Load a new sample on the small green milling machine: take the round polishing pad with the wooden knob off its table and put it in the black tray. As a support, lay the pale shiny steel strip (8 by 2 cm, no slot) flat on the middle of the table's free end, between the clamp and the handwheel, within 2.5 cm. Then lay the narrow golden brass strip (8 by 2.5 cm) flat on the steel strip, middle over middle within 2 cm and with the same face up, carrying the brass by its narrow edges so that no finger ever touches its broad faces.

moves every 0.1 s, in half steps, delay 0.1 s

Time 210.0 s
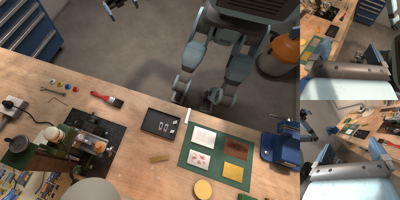C566 R475614395544516412412526460094e499664504 L605596337408538511513501599094e701663338

hold
R497504485
R495510463501502502468
R489518435506506501500
R485524414509512503500
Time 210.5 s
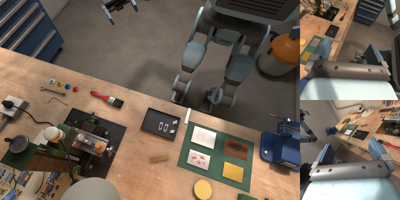C566 R474616389543517411411525462090e497664503 L605596337408538511513501599094e701663338

R483528404515518505500
R482530402518522505500
R481530400519524507500
R481530400520524509500e427460445
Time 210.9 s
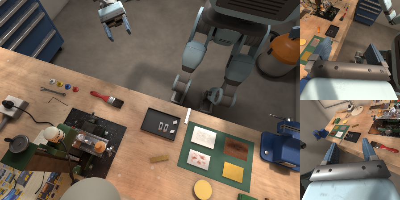C566 R471622368531529409406526477062e483658495 L605596337408538511513501599094e701663338

R481530400520524509500e432466432
R479530401519526507500e442474421
R480530403519526507500e457486407
R480528403520524506500e471498395
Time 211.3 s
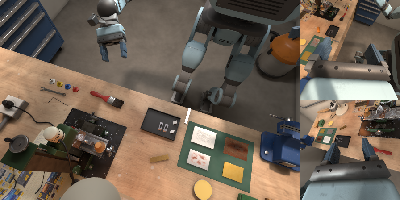C566 R466630343510545411402522500062e466650475 L605596337408538511513501599094e701663338

R482528402520524506500e486508385
R482530402519524507500
R482530402520524509500
R480530403520526509500
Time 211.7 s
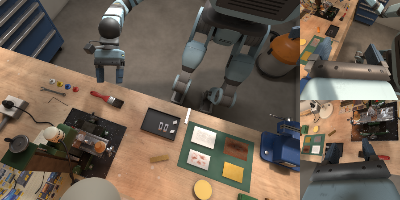C566 R463635325495556417403516517062e464652457 L605596337408538511513501599094e701663338

R480530403519526507500
R483532404519524507500
R483532404519524507500
R482534405518522505500
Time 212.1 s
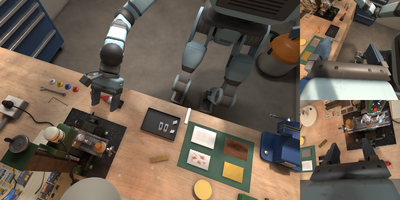C566 R458642304477567429407507536062e468652431 L605596337408538511513501599094e701663338

R483534411515516505500
R487536420509510503500e516474425
R490532437504506502500e499466451
R491528456e490468473
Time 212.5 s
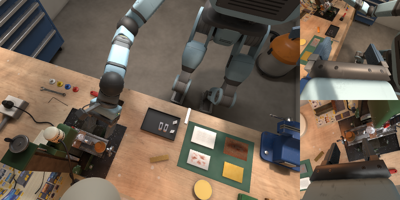C566 R455651284468572439412500547062e473646408 L605596337408538511513501599094e701663338

R492518477e490478488
hold
hold
R499502498
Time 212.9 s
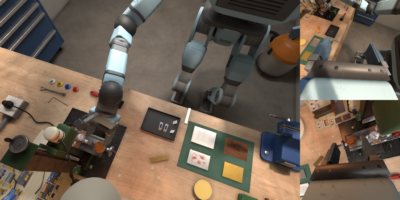C566 R454653281467572439412500547062e472643406 L605596337408538511513501599094e701663338

R495514489
R489526479
R485534474
R484534472
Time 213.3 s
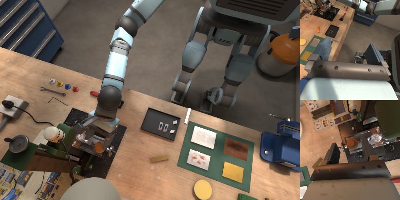C566 R452657278467572439412500547062e473643404 L605596337408538511513501599094e701663338

R488528477
R490520485
R496510493
hold
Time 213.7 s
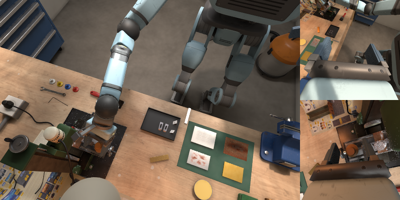C566 R449662273467572439412500547062e475643400 L605596337408538511513501599094e701663338

hold
R501500502500500500460
R500500500500500500460
R500500500500500500460
R500500500500500500460
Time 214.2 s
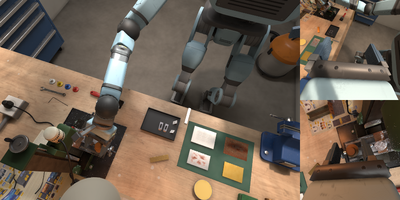C566 R450662273467572439412500547045e476643400 L605596337408538511513501599094e701663338

R500500500500500500490
R500500500500500500490
R500500500500500500490
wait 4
R509482506
R523466514
R550466530500498500500
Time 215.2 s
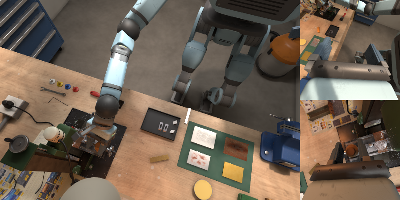C566 R451660274467572439412500547040e475643401 L605596337408538511513501599094e701663338

R571478544500494500500
R582490550500492500500
R585500550500490500500
R586506552502490499500
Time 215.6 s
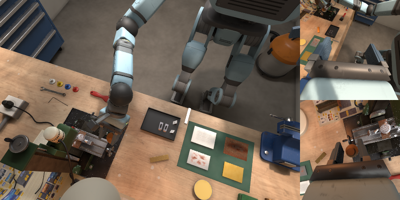C566 R464656282469572437410500544040e473647408 L605596337408538511513501599094e701663338

R586510552502488499500
R586514552500488500500
R586518552499490498500
R582530550500490500500
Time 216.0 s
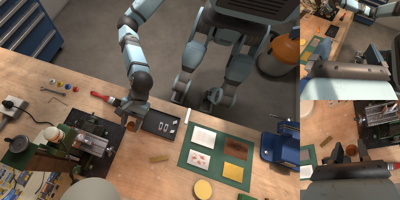C566 R485658295475572435406500535040e473654419 L605596337408538511513501599094e701663338

R576542544500490500500
R560554535502490499500
R542558525
R523552514500498500500
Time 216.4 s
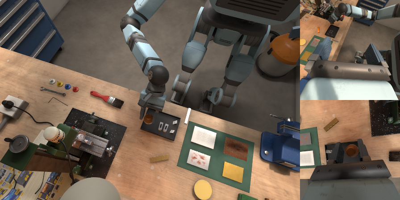C566 R500668304480572434404500529040e476659426 L605596337408538511513501599094e701663338

R510540505
R504522502
hold
hold
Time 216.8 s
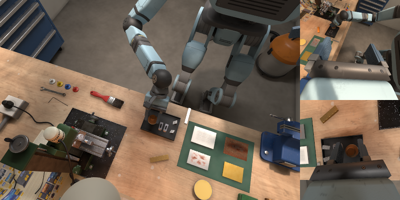C566 R502675305480572433404500528040e478661428 L605596337408538511513501599094e701663338

hold
R499512498
R499524498
R498526501
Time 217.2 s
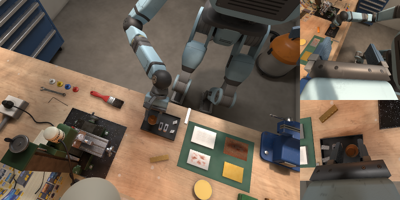C566 R502678305480572433404500528040e478662429 L605596337408538511513501599094e701663338

R498518501e492494503
hold
R499502498500500500518
hold
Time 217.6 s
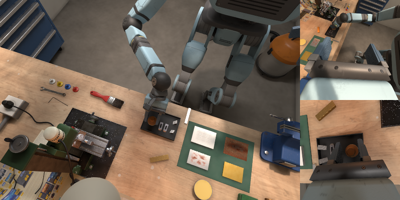C566 R502680305480572433404500528040e477661429 L605596337408538511513501599094e701663338

hold
R500502500
hold
hold
hold
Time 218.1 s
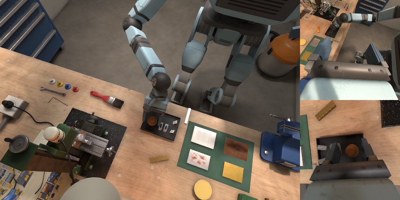C566 R502680305480572433404500528058e477661429 L605596337408538511513501599094e701663338

hold
R504478509
R512458523
R541456531e483482499
R573468532502502499500e464456478
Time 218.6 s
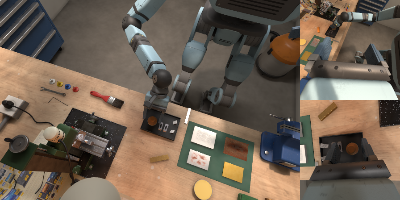C566 R503675307480572433404500528058e476660430 L605596337408538511513501599094e701663338

R594486528e448424448
R599504524502504499474e448408426
R598516523503504498500e467410412
R597520521503504498500e490422407
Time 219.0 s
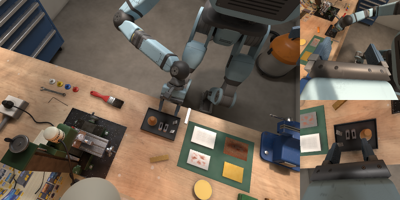C566 R522672314479572434405500530058e467647420 L605596337408538511513501599094e701663338

R591524520502504499500e509440411
R578526518503504501500e520456420
R558524513e520470439
R539518508e516480459
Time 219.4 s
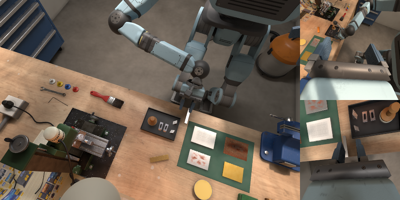C566 R543677319477573436406500534032e469632399 L605596337408538511513501599094e701663338

R519510504e509488480
R506504501
hold
hold
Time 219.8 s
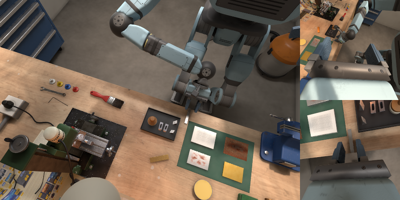C566 R546679319477573436406500534032e470630396 L605596337408538511513501599094e701663338

R498512489
R494524480e503496491
R491530475e504492488
R488530474e503494491
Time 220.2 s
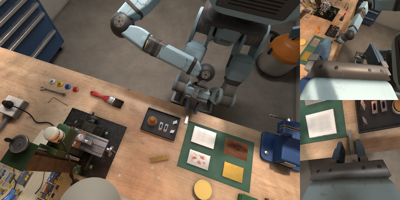C566 R546682317477574436406500533032e471631395 L605596337408538511513501599094e701663338

R490524478e505498492
R493516485e503498493
R497508492
hold
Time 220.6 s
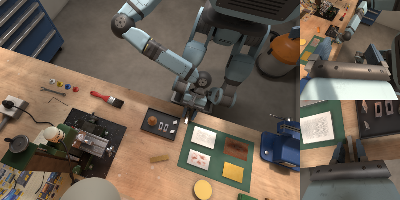C566 R544688312477574436406500534032e472630393 L605596337408538511513501599094e701663338

hold
R501500502500500500468
hold
hold
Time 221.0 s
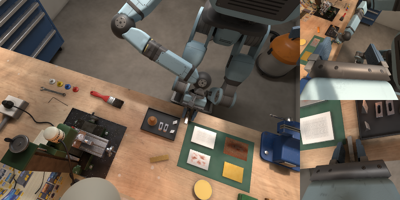C566 R544688312477574436406500533012e472630393 L605596337408538511513501599094e701663338

hold
hold
hold
R491476497
R477452491
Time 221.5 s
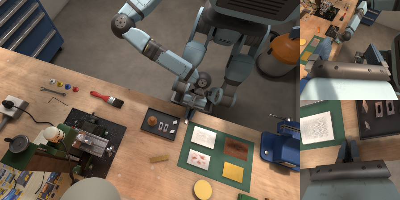C566 R544687312477574436406500533011e472630393 L605596337408538511513501599094e701663338

R459436484
R442430476e462448515
R427436468e461446520
R416452466e462454527
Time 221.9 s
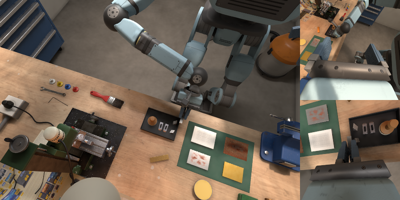C566 R534673308477574436406500533011e466622395 L605596337408538511513501599094e701663338

R408466464e466464532
R404474462e470470531
R403484460e477474524
R403490460e481478522
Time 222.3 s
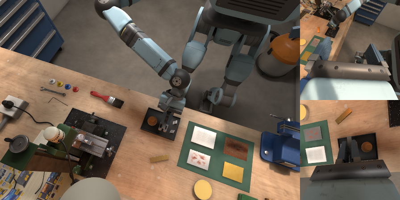C566 R513666300477574436406500533011e459613401 L605596337408538511513501599094e701663338

R403492460e485480517
R403492460e486482516
R404492462e490486511
R404492462e493484504
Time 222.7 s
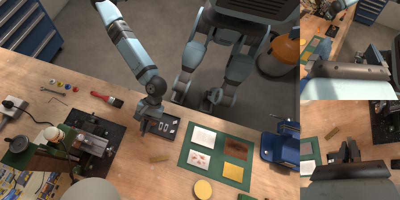C566 R492665291477574436406500533011e455609405 L605596337408538511513501599094e701663338

R403492460
R403492460
R403494460
R406498461
